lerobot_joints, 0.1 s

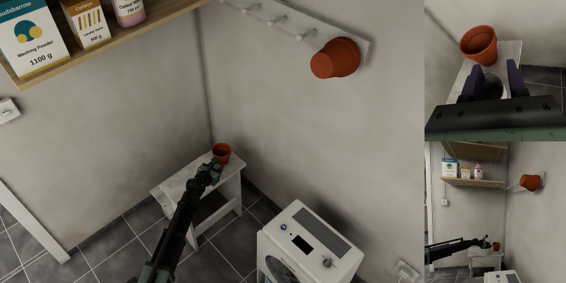R joints 57 115 110 -27 -25 36, 449 -684 604, 33 -87 -37, -94 -31 -12, 37. Torso joints 202. Base. Camera -378 -124 1878, 56 -37 -74, -63 -77 -9
{"j1.pos": 57.3, "j2.pos": 115.2, "j3.pos": 109.8, "j4.pos": -26.7, "j5.pos": -24.7, "j6.pos": 36.3, "grip.pos": 39, "t1.pos": 201.7, "forward.pos": 0.0, "left.pos": 0.0, "turn_left.pos": 0.0}

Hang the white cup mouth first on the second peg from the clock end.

{"j1.pos": 57.3, "j2.pos": 116.3, "j3.pos": 110.9, "j4.pos": -25.2, "j5.pos": -25.9, "j6.pos": 34.8, "grip.pos": 39, "t1.pos": 201.7, "forward.pos": -0.1, "left.pos": 0.0, "turn_left.pos": 0.0}
